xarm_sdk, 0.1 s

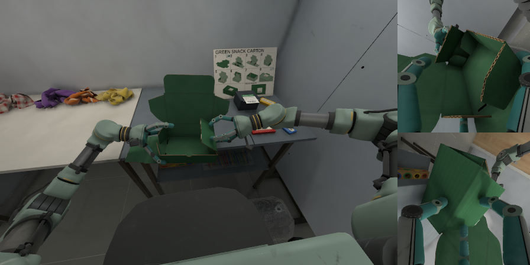R 472 -129 895, 13 91 -40, 4 40 91, 70, tips 0 -44 147, 38 20 147, -37 22 147. L 488 62 879, -7 -97 -24, -85 18 -49, 142, tips 0 98 135, 64 -37 146, -87 -50 134. Base. Head -8 46. Camera 105 -12 1303, 68 -10 -72, -14 -99 0
right.set_servo_cartesian([472.3, -129.3, 895.4, 113.9, 1.2, 172.3])
right.set_gripper_position(421)
right.move_thumb(0.0, -43.5, 146.8)
right.move_index(37.5, 20.4, 146.6)
right.move_middle(-37.4, 21.9, 146.6)
left.set_servo_cartesian([487.6, 62.1, 879.4, -115.9, -57.2, -161.9])
left.set_gripper_position(850)
left.move_thumb(0.0, 98.4, 134.6)
left.move_index(64.3, -37.4, 146.3)
left.move_middle(-87.2, -50.4, 134.4)
base.move(0.0, 0.0, 0.0)
head.move(-7.9, 46.1)

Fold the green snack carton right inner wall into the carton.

right.set_servo_cartesian([472.3, -126.9, 894.8, 113.8, 1.3, 172.2])
right.set_gripper_position(423)
right.move_thumb(0.0, -42.9, 146.4)
right.move_index(38.2, 20.6, 147.0)
right.move_middle(-37.9, 22.0, 146.6)
left.set_servo_cartesian([487.6, 60.0, 880.0, -115.2, -57.4, -162.2])
left.set_gripper_position(832)
left.move_thumb(1.0, 83.4, 143.6)
left.move_index(60.3, -35.4, 148.3)
left.move_middle(-72.2, -38.4, 144.4)
base.move(0.1, 0.1, 0.0)
